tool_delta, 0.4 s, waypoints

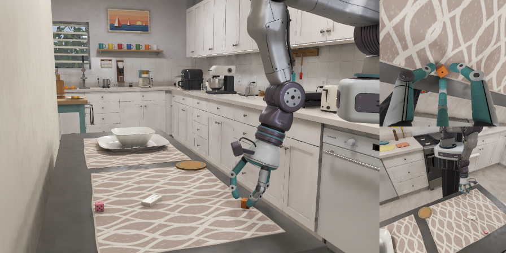R 122 268 694, -33 94 -8, -15 3 99, 29, tips 0 -22 123, 18 11 123, -18 11 123. Camera 291, 0 16 99, 100 0 0

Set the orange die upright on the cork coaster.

R499500504500500500502t500500501i501501501m499501501
